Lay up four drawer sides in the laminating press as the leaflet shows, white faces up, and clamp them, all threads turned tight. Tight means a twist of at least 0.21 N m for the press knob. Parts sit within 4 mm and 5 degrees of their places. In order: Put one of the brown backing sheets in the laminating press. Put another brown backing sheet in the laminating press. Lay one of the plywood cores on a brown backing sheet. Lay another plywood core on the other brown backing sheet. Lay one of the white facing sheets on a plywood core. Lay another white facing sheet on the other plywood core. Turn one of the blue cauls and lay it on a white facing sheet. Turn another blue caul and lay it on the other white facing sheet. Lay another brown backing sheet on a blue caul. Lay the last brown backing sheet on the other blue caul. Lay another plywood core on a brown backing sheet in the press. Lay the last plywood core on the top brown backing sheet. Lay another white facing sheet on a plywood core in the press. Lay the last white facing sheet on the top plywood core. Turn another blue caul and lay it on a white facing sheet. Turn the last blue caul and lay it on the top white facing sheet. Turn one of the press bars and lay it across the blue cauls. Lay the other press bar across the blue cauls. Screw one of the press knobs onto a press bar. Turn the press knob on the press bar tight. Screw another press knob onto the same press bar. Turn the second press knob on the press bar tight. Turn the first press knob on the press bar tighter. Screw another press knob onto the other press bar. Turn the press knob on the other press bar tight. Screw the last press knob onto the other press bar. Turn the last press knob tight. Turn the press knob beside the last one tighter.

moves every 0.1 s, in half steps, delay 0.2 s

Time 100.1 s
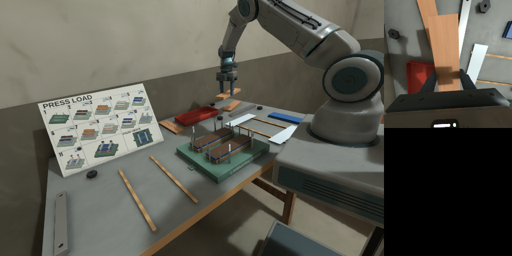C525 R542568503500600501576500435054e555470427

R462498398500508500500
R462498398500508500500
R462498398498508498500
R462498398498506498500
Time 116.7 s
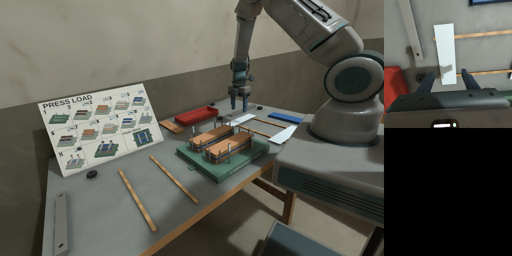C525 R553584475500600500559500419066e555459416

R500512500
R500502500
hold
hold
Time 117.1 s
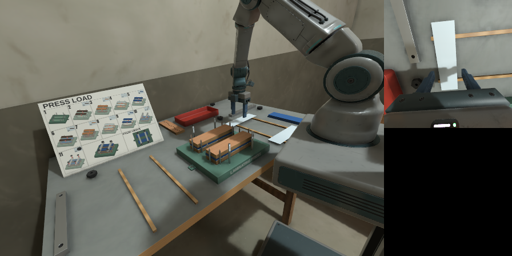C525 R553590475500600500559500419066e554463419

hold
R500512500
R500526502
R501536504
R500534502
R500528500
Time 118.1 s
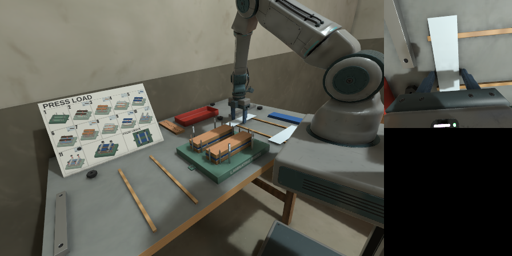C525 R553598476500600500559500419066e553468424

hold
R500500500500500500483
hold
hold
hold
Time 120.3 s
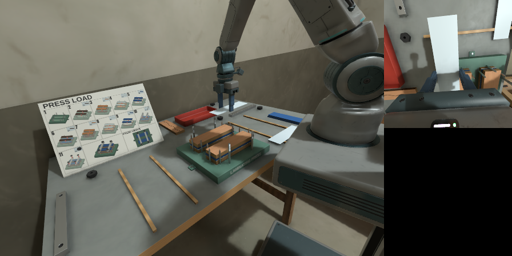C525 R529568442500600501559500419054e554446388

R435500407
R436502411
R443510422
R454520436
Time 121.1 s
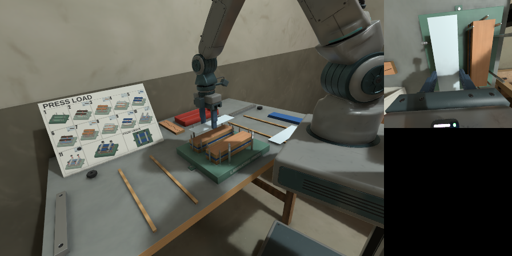C525 R508573411500600500559500419054e548447370

hold
hold
hold
R500510502
R502520502
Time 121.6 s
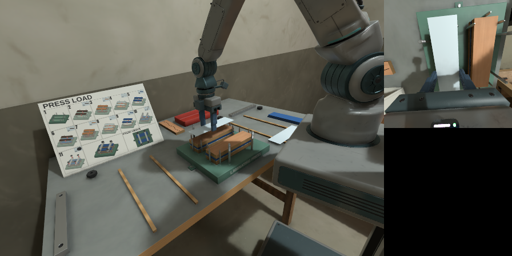C525 R507574410500600500559500419054e546448371

R500530500
R500530500
R500526500
R500518500
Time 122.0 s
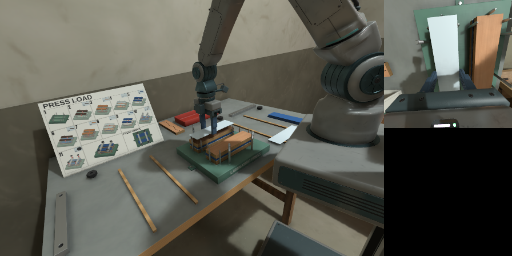C525 R507579410500600500559500419054e544449372

hold
R502502500
hold
hold
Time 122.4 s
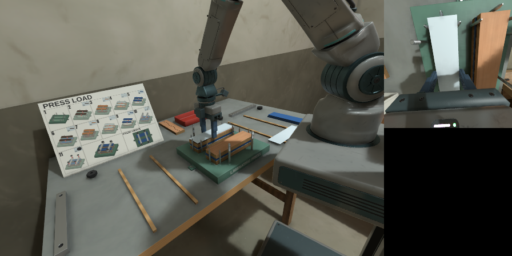C525 R507582410500600500559500419054e541451373

R500500500500500500510
hold
hold
hold
R500498500
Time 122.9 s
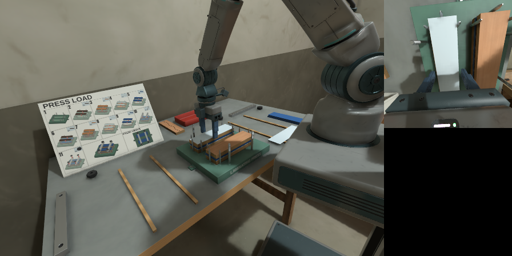C525 R507582410500600500559500419064e541451373

R500484500
R502466502
R511442506
R523428511
R548436525
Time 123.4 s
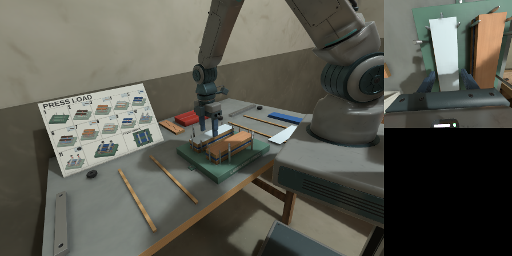C525 R507579411500600500559500419064e544450372

R571454536500500498500
R583476544
R585492543
R585500543
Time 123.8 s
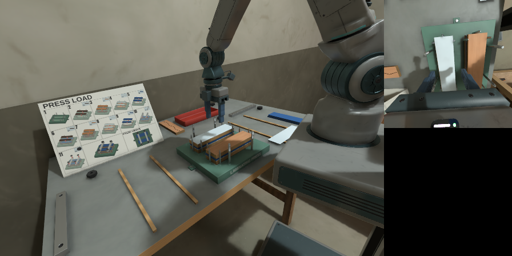C525 R516566415500600500559500419064e556442372

R583500544
R581500542500500500500
R573500538
R555500529
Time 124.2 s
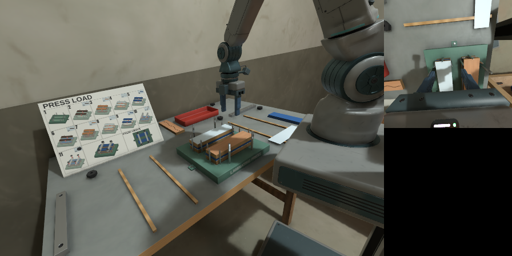C525 R534565424500600500559500419064e563439377

R537500521
R519500510
hold
hold
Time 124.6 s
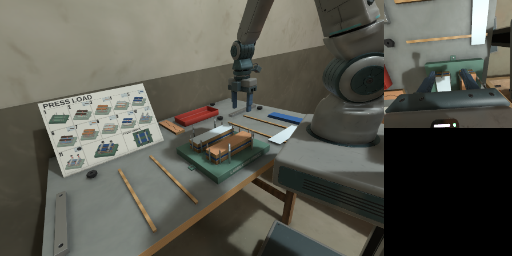C525 R546565431500600500559500419064e568438381

R500500500
hold
B497500507
B493500519
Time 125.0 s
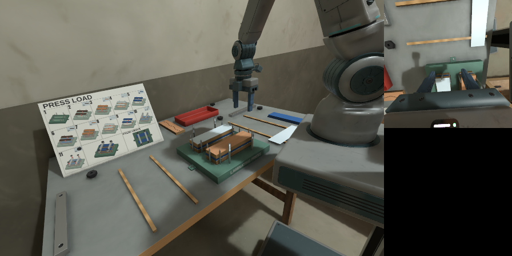C525 R547565431500600500559500419064e568438381

B488500536
B483499553
R500500498 B479499566
R499500496 B476498576
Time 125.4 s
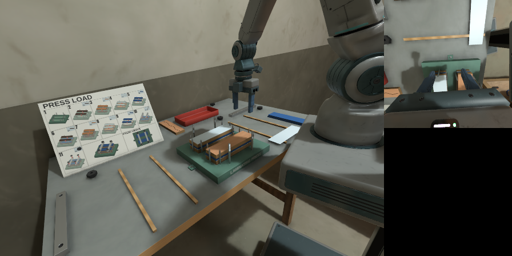C525 R545565426500600500563500422064e569438378

B473497584
R500500498500498500500 B471497589
B471497589
B472497585
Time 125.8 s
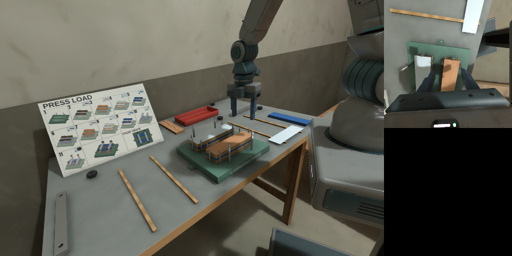C525 R541565405500600500577500436064e573438364

R498500502 B474497580
B476497572
B480497561
R500500502 B484498546
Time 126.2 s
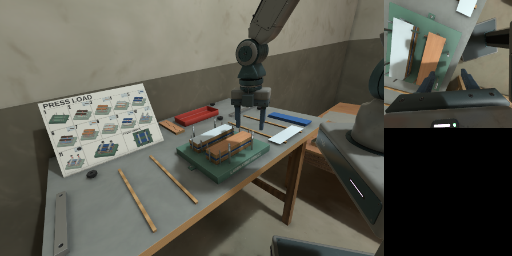C525 R540565382500600500589500455064e581438348

B489498530
B494498514
R501500504500502500500
hold
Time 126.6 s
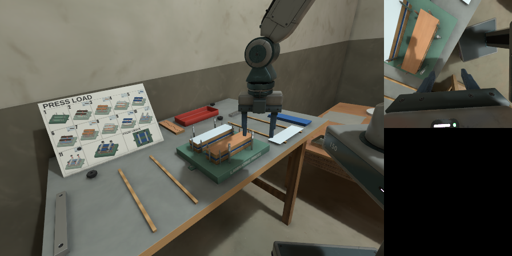C525 R542565369500600500594500467064e588438340

hold
hold
hold
R510500510500502500503 B500500500
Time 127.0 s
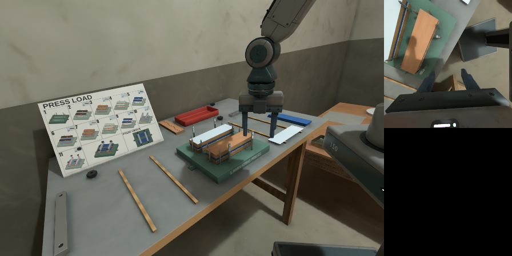C525 R542565369500600500594500466064e588438339

R521502524500506500500
R538502543500510500500
R549502555500514500500
R562504569500516500500
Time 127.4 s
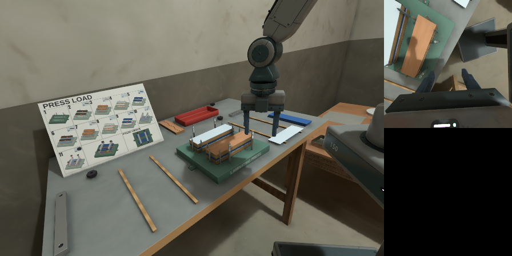C525 R545566373500600500593500463067e589438340

R570504577500518500500
R574506580500520500500
R572504581500520500500
R572506579500520500500
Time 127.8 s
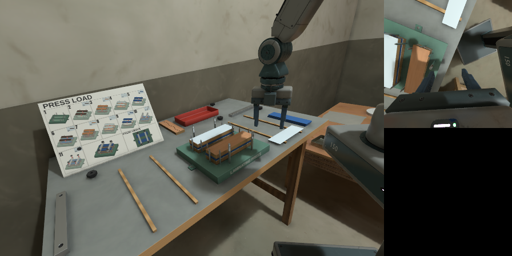C525 R558566387500600500588500452067e591437347

R572506579500520500500
R574506580500520498500
R572506581502520498500
R570514577502520500500
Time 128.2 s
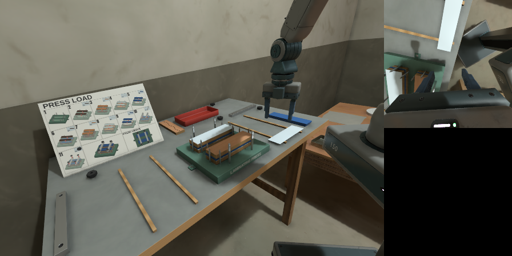C525 R573567404499600499580500440067e592437355

R564526572502522500500
R553548558500522500500
R535568542500522500500
R519576521500518500500
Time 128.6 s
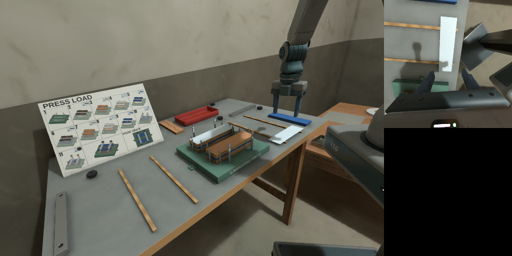C525 R587571419500600500570500429067e589440367

R508572507502516500500
R502556500502510500500
R500538500500508500500
R500518500
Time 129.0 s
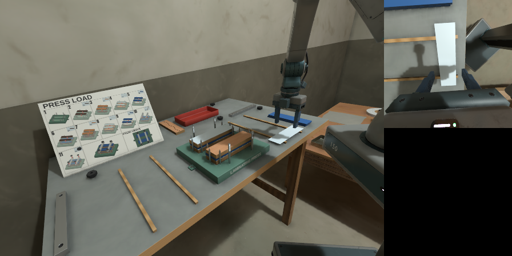C525 R591587423500600500561500420067e583449383

hold
hold
hold
hold
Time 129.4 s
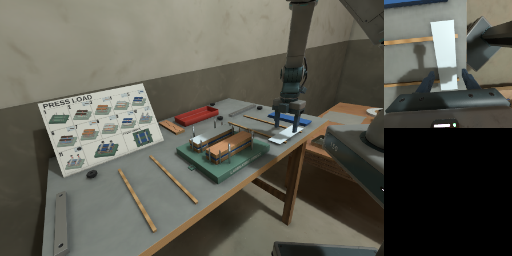C525 R591590423500600500559500419067e583452387

R498512502
R498526502
R501534504
R500534502
R500528500
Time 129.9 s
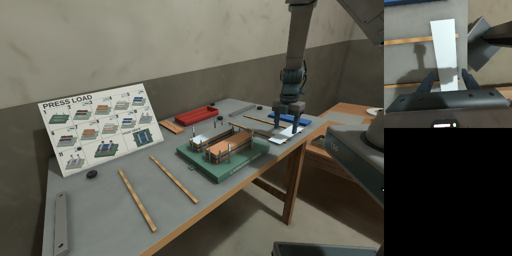C525 R591592424500600500559500419067e582453390

R500520500
R500510500
hold
hold
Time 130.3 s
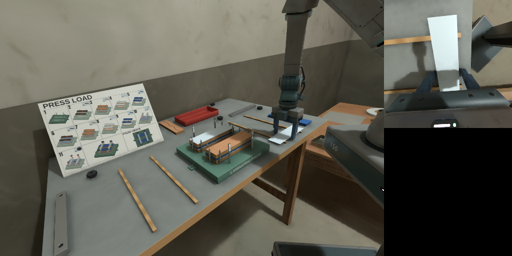C525 R591598424500600500559500419067e583457396

hold
R500500500500500500482
hold
hold
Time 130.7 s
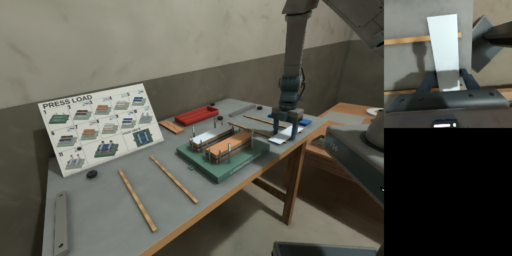C525 R591599424500600500559500419067e583457396

hold
R500496500
R500484500500500500494
R500466500
R500442500
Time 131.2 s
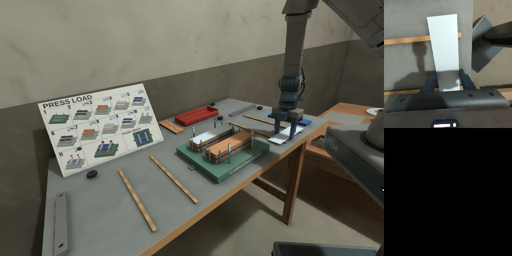C525 R591599424500600500559500419054e583457396

R500424500
R495406497
R484400493
R459414482
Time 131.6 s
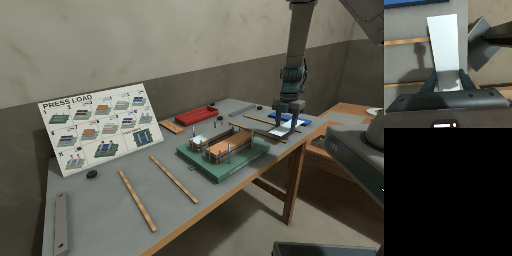C525 R591588424500600500559500419054e583451386

R432436469
R412464459
R404486453
R400498452
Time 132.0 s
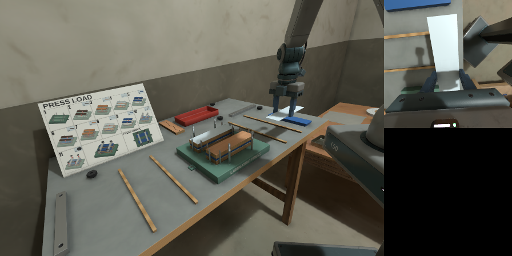C525 R583570420500600500559500419054e585442367

R400500452
R400500452
R400500452
R400500452
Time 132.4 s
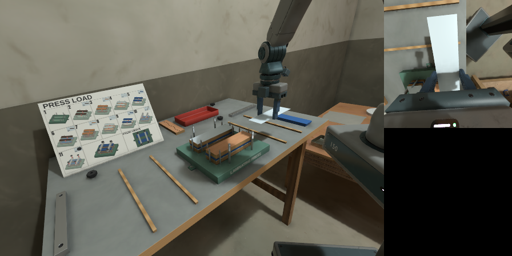C525 R563568410500600500559500419054e580443357

R400502452
R400502452
R402502453
R416510459
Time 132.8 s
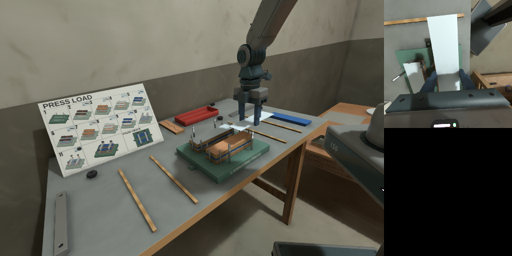C525 R542568400500600500559500419054e572446348

R432520467
R457528481
R480526492
R496518499
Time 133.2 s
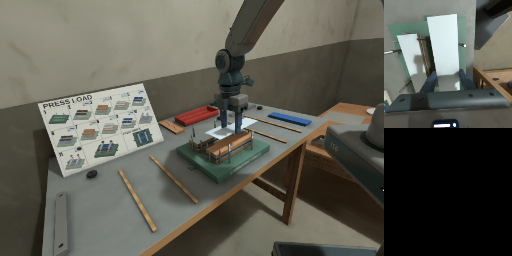C525 R525571391500600500559500419054e565451342

R500506500502500500500
hold
hold
hold
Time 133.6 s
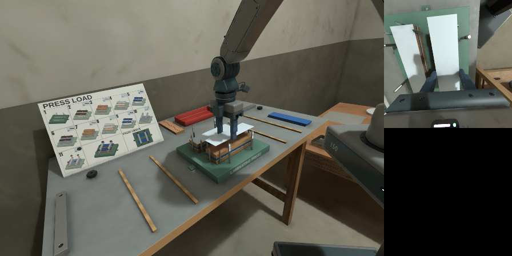C525 R522574390500600500559500419054e561454342

R500510500
R500520498
R500528498
R500530500e480518504
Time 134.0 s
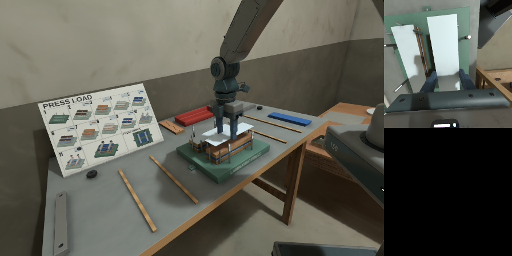C525 R522575390500600500559500419054e561454342

R500526500e484516503
R500520500e489510504
Re495504503
hold
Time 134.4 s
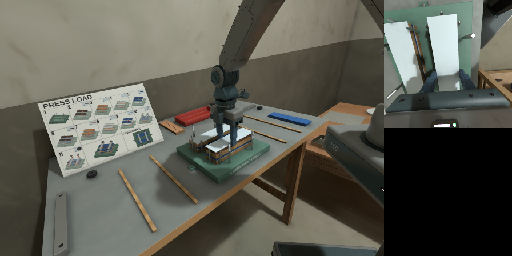C525 R522581390500600500559500419054e558458343

hold
hold
R500500500500500500512
hold
hold
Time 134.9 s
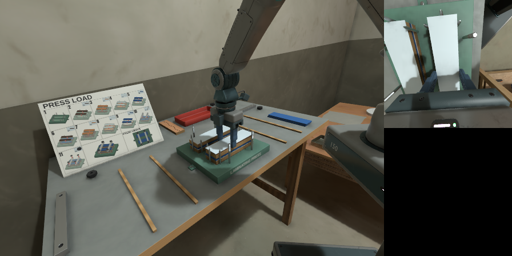C525 R522582390500600500559500419054e557458343

hold
R500492500
R500476500
R505458503498494500500
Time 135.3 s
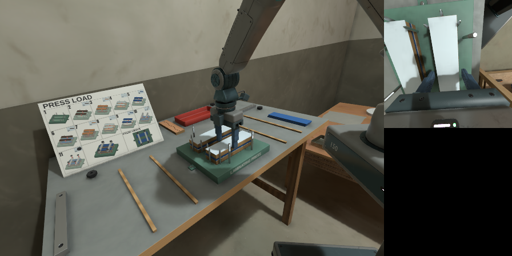C525 R522582390500600500559500419066e557458343

R512442508498486500500
R531444522500476500500
R558458543500468500500
R580478557500464500500
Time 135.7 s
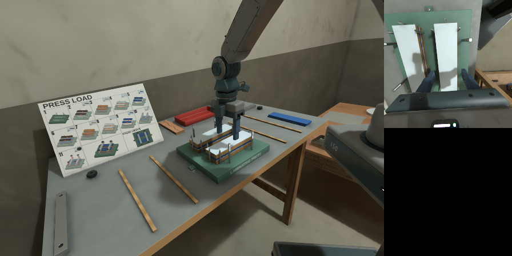C525 R523573391500600500564500423066e562454343

R587492565500464500500
R589498565500466500500
R589500565500466500500
R590500567500466500500
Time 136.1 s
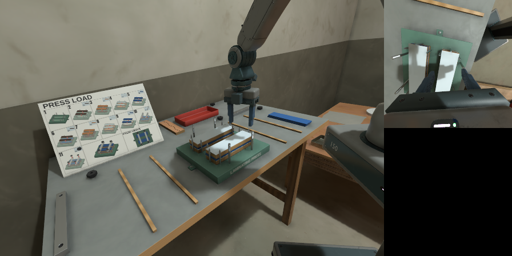C525 R539569403500600500581500441066e571447351

R589500565500466500500
R589500565500466500500
R589500565500466498500
R590500567500468498500
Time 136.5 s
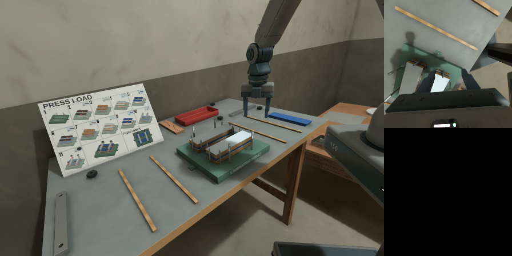C525 R558569417499600500593501463066e579444362

R588500567500468500500
R589500565500466500500
R589500565500466500500
R589500565500466500500
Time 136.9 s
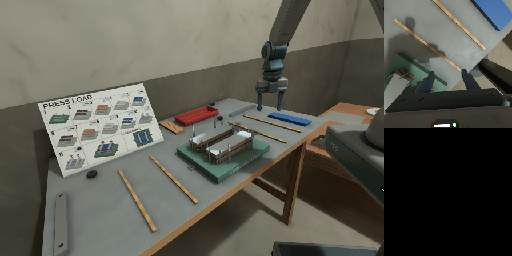C525 R576569431500600499599500485066e586444373

R590500567502466500500
R589500565502466500500
R589500565500466500500
R587504565500466500500
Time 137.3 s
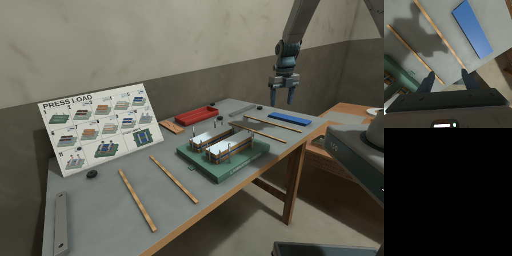C525 R595569444500600500599500510066e593445384

R585510564500466500500
R573524554500464500500
R558544541502464500500
R538562527502468500500
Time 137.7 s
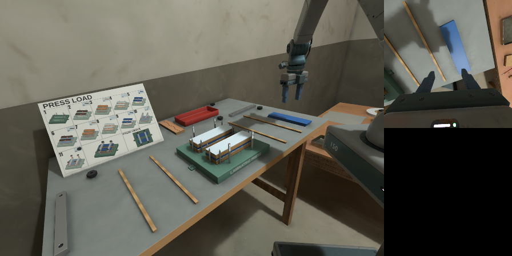C525 R613570457500600499594500534066e601449395

R517572515500472500500
R505566505500478500500
R500550500502484500500e502526528
R500528498502490502500e499516515
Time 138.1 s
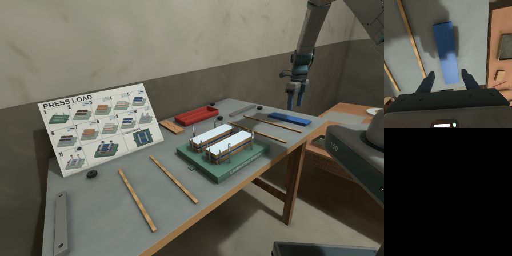C525 R619583462500600499584500554066e607456407

R500512498e499508506
R502502500500500500500e500502502
R500500500
hold
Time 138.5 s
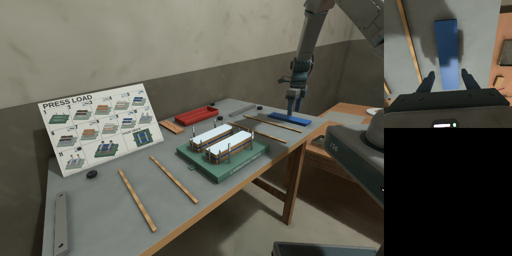C525 R619588462500600500580500559066e607460411

hold
hold
R500512502
R501524504
R501534506
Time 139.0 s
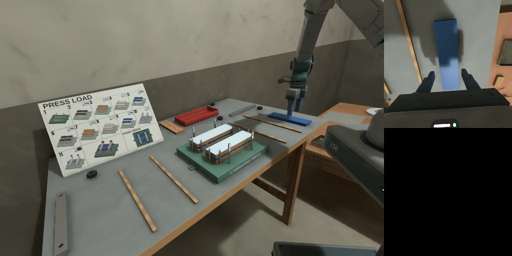C525 R619588463500600500581500559066e607460411

R499534506
R498528502
R500518500
hold
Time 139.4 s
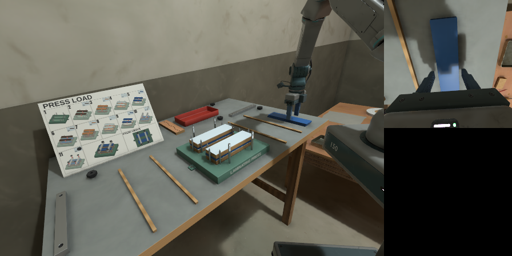C525 R619595464500600500581500559066e607464415

hold
R500500500
hold
R500500500500500500477
hold
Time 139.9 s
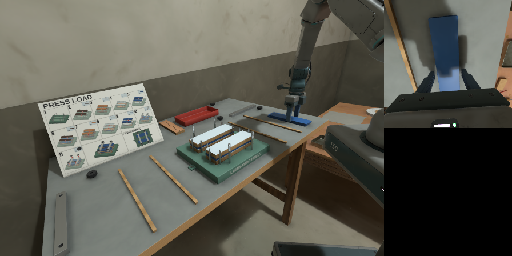C525 R619597463500600500581500559066e608465416

hold
hold
R500498500
R500484500
R500464500500498500500
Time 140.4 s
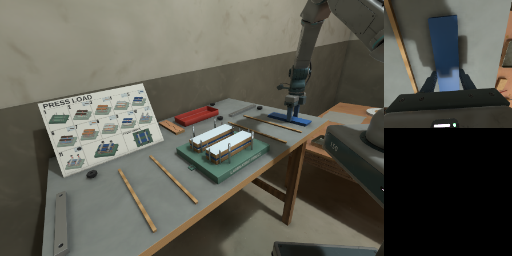C525 R619597464500600500581500559054e608465416

R500438500500490500500
R498418500500480500500
R491404498500470500500
R480402492500464500500
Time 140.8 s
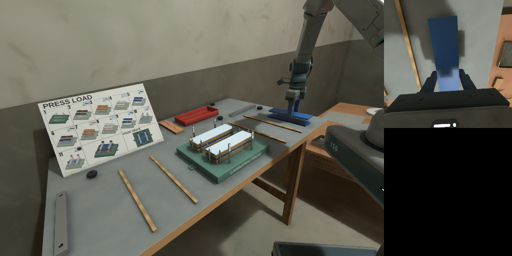C525 R619588464500600500578500563054e608461412

R457420481500462500500
R432446469500460500500
R412474459500460500500
R401490456498462500500
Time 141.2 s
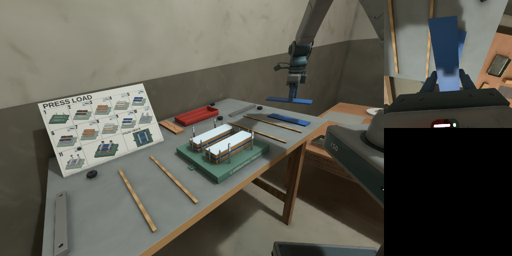C525 R613570461500600500560500580054e608450400

R396498453498464500500
R394498453500464500500
R394500453500464500500
R394500453500464502500
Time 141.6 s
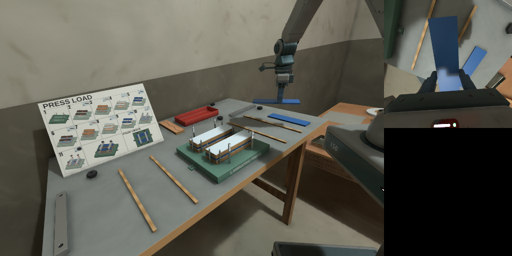C525 R593568452500600500536500593054e603446392

R394500453500464502500
R396498453500464500500
R396498453500464500500
R396500453498464500500
